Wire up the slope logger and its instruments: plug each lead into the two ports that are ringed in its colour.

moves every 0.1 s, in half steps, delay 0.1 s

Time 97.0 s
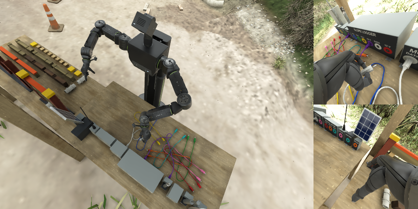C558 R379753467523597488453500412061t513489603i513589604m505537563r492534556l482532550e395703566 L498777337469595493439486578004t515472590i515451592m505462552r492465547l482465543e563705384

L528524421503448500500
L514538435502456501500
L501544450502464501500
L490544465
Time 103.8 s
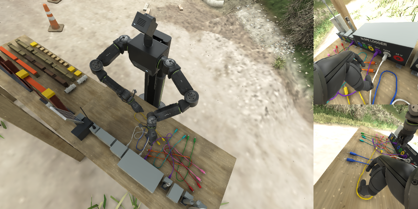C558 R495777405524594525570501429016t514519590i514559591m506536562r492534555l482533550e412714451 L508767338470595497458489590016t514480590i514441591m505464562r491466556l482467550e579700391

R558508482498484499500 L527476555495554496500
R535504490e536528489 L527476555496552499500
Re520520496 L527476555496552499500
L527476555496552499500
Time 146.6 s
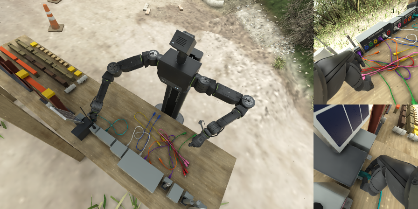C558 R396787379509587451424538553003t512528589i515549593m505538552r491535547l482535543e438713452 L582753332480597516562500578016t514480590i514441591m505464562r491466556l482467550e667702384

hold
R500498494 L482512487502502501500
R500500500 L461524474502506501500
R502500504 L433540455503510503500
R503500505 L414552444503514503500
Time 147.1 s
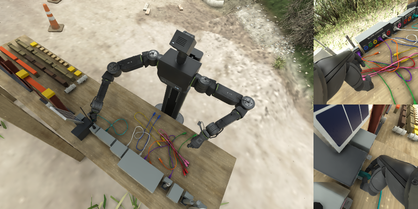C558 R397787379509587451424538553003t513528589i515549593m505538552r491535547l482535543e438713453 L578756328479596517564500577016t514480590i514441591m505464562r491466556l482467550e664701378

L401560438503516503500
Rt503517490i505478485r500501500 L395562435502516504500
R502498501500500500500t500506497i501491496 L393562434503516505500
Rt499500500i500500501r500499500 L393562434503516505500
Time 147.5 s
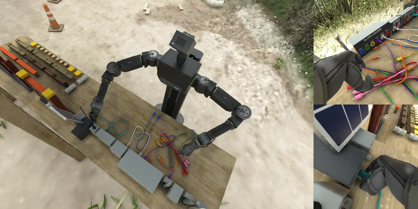C558 R397787379509587451424538553004t514527590i515549593m505538552r492536547l482535543e437713454 L562766318479595521571499571016t514480590i514441591m505464562r491466556l482467550e650701360

Rt499499500i500501500r500499500 L393564434503516505500e372520413
R500500500t500498499i500501499 L395562435502514504500
Rt500498500i500501499 L404556443502512504500
R502498501t500494501i500506499m500500502r500500501l500499501 L419546450500510503500
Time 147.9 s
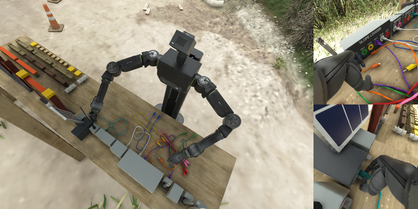C558 R397787379509587451424538553007t514525590i515551593m505538552r492535547l482535543e438712454 L546776307479594526577499564016t514480590i514441591m505464562r491466556l482467550e631705348

R503482505t500493500i499508498m500499505l500499503 L436534463500508503500
R506464511t500496500i499505498m500498506r500499505 L454524473500506503500
R516444524t501501500i500501499m500499506r500499504l501499505 L473514485
R525432538500498500500t500501501i500501500m500500505 L487506494499502502500
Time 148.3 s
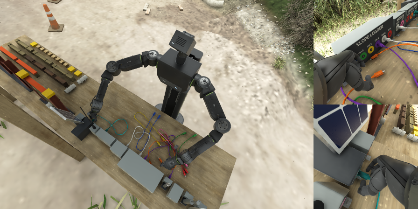C558 R397783380509587451424538553015t514520590i514558591m505536559r492534551l482534547e437710456 L537781302479594528579500561016t514480590i514441591m505464562r491466556l482467550e620710344

R535430551502492501500r500500502
R543438561503482503500r500500502
R544452559505470504500l500500501
R539462553508460507500r500500502
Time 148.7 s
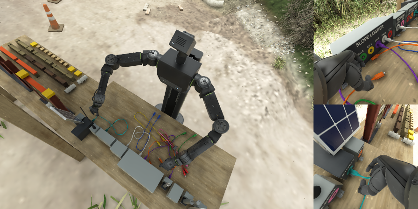C558 R403773388511587452420536548015t514520591i514559592m505536562r492534554l482533549e434705469 L537781302479594527580500561016t514480590i514441591m505464562r491466556l482467550e620711344

R537472546508454507500
R534476543508450509500
R536478541506450508500
R536478541505450510500
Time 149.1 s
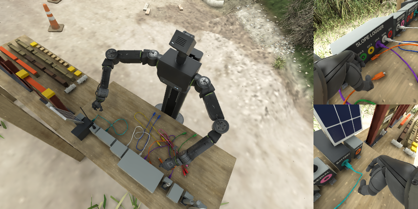C558 R408769395518590460408530527015t514520591i514559592m505536562r492534555l482533550e433703480 L537781302479594527580500561016t514480590i514441591m505464562r491466556l482467550e620711344

R537478543505450510500
R536478541504450511500
R536478541504450511500
R537478540502450510500
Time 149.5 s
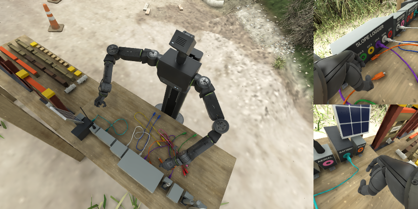C558 R414766402523592467403524502015t514520591i514559592m505536562r492534555l482533550e435701490 L537781302479594527579500561016t514480590i514441591m505464562r491466556l482467550e620711344

R537478540502450510500
R537478540501450511500
R536478541501450511500
R536478541499450513500
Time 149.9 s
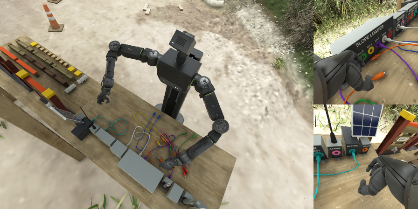C558 R419763408525594475405518475015t514520591i514559592m505536562r492534555l482533550e437700500 L537781302479594527579500561016t514480590i514441591m505464562r491466556l482467550e619711344

R536478541498450511500
R537478540498450511500
R537478540496450510500
R537478540496450510500e531502559
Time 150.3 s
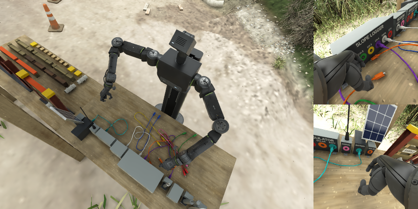C558 R425760415524595481414512450015t514520591i514559592m505536562r492534555l482533550e441700510 L537781302479594527579500561016t514480590i514441591m505464562r491466556l482467550e619711344

R537478540496450510500e534504556
R537478540495450509500e536506553 Le498498499
R537478540495450509500e536504553
R537478540494452510500e536504550
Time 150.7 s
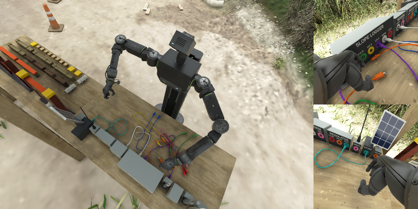C558 R430756421524596485430506429015t514520591i514559592m505536562r492534555l482533550e447700519 L537781302479594527579500561016t514480590i514441591m505464562r491466556l482467550e620711344

R532482536493456508500e533504542
R528484532495462506500
R522488524496472505500
R517490517497478503500
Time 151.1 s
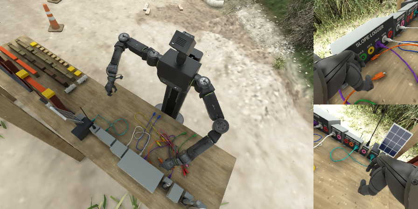C558 R435754427523597487447501415015t514520591i514559592m505536562r492534555l482533550e452701525 L537781302479594527579500561016t514480590i514441591m505464562r491466556l482467550e619710344

hold
hold
hold
R502498504
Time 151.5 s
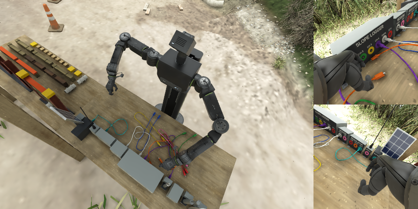C558 R436753428523597488452500412015t514520591i514559592m505536562r492534555l482533550e453701526 L537781302479594527579500561016t514480590i514441591m505464562r491466556l482467550e619710344

hold
hold
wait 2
R503500500 L504498498
hold
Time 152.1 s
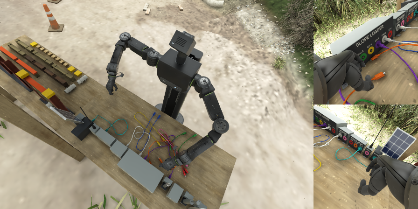C558 R436753428523597488452501412015t514520591i514559592m505536562r492534555l482533550e453701527 L537781302479594527579500561016t514480590i514441591m505464562r491466556l482467550e619710344

hold
hold
L502500501
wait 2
L498508509
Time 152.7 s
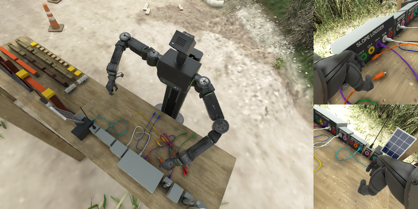C558 R436753428523597488452501412015t514520591i514559592m505536562r492534555l482533550e453701527 L537781301479594527579500561016t514480590i514441591m505464562r491466556l482467550e619711344

L491518516500502500500
L485538527
L480554533502504501500
L484556528
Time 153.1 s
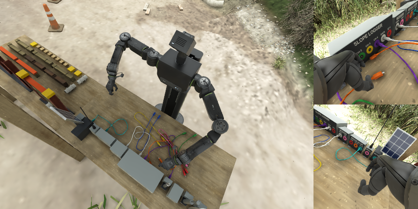C558 R436753428523597488452500412015t514520591i514559592m505536562r492534555l482533550e453701527 L535785304480594527580500560016t514480590i514441591m505464562r491466556l482467550e618713344

L490550518
L498540509
L500534503
L502528501
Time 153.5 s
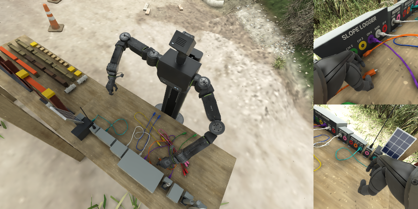C558 R436753428523597488452501412015t514520591i514559592m505536562r492534555l482533550e453701527 L533793306479594528581500559016t514480590i514441591m505464562r491466556l482467550e616718345

L502520501
L502514501
hold
hold
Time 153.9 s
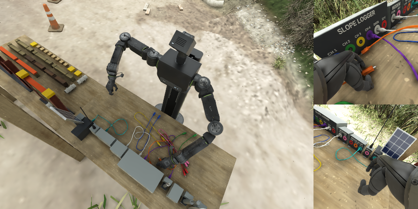C558 R436753428523597488452501412015t514520591i514559592m505536562r492534555l482533550e453701527 L533796306479594528581500559016t514480590i514441591m505464562r491466556l482467550e615720345

hold
Lt500497500i500503500
Lt501495500i501505500
hold
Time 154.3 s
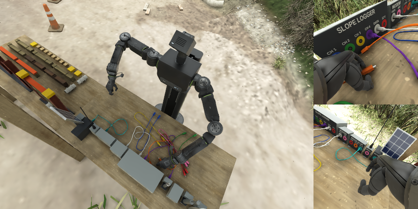C558 R436753428523597488452501412015t514520591i514559592m505536562r492534555l482533550e453701527 L533796306479594528581500559012t514478590i514443591m505464562r491466556l482467550e615720345

Li501505500
Li500505500
Lt500499500i500505500
Lt500498500i500505500
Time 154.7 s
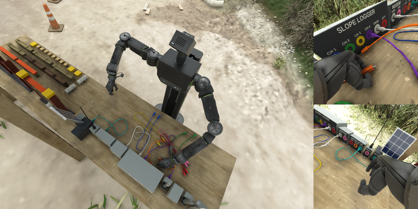C558 R436753428523597488452501412015t514520591i514559592m505536562r492534555l482533550e453701527 L533796306479594528581500559007t515475590i515449592m505464562r491466556l482467550e615720345

Lt500501500i500501500
Lt501492496i502508495m500500499r500500499l500500499
Lt502482490i504516489m500500497r500500497l501500498
Lt503477486i505520485
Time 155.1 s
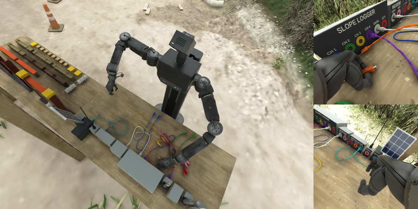C558 R436753428523597488452501412015t514520591i514559592m505536562r492534555l482533550e453701527 L533796306479594528581500559004t515474589i516451591m505464561r491466555l482467549e615720345

Lt503478487i504519486m500500497l501500498
Lt503478487i505520486m500500497r500500498l501500498
Lr500500498
Li505521485m500500497r500500498l500500498
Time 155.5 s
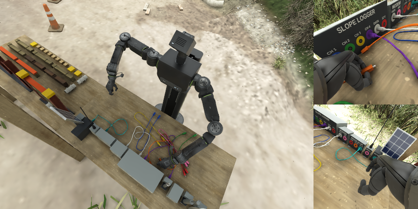C558 R436753428523597488452501412015t514520591i514559592m505536562r492534555l482533550e453701527 L533796306479594528581500559003t515472589i515451591m505463557r492466552l483467547e615720345

hold
Lm500500498r500500498l500500498
hold
Lm500499498r500499498l500499498
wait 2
L500492503r500499499l500499499
L500482503
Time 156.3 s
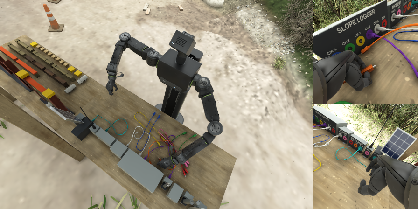C558 R436753428523597488452501412015t514520591i514559592m505536562r492534555l482533550e453701527 L533796306479594528581500559003t515472590i515451591m505462553r492465548l482466543e615720345

L502466501e505472494
L502454501
L502442501r500499499l500499500
L502440501
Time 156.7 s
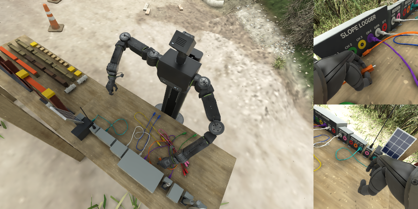C558 R436753428523597488452501412015t514520591i514559592m505536562r492534555l482533550e453701527 L533790306479594528581500559003t515472590i515451591m505462553r492465548l482465543e616715344

L502444501
L502454501
L502470501
hold
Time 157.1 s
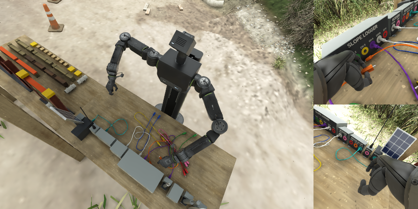C558 R436753428523597488452501412015t514520591i514559592m505536562r492534555l482533550e453701527 L533783306479594528581500559003t515472590i515451591m505462553r492464547l482465543e618710344

hold
L502496501
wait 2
L506478508506496505500
L511458515515492510500
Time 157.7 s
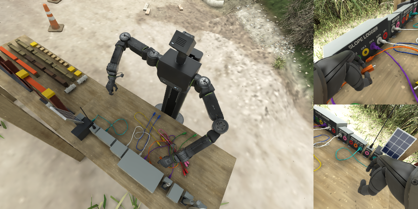C558 R436753428523597488452501412015t514520591i514559592m505536562r492534555l482533550e453701527 L533782306479594528581500559003t515472590i515451591m505462553r492464547l482465543e619710344

L519428524524488518500
L523406531530484523500
L527390536533484529500
L527380536536484531500e573472529
